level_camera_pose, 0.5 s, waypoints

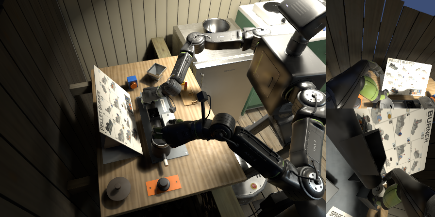R -85 892 802, -15 80 58, -97 1 -26, 20, tips 17 22 124, 16 70 126, 6 45 63, -10 43 56, -22 41 51. L -1 631 445, -38 64 67, 87 0 49, 46, tips 15 -16 124, 23 -77 126, 6 -78 125, -10 -40 66, -22 -39 60. Base. Camera 970, 0 77 64, 100 0 0
R479723451485580558403501474020t500500500i500500500m500500500r500500500l500500500 L500658361462564567587500549046t500500500i500500500m500500500r500500500l500500500 B500500500

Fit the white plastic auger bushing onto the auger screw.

R481723444485580558403500474005t502524493i502477493m500500501l501500501 Lm500499500r500500499l500500499
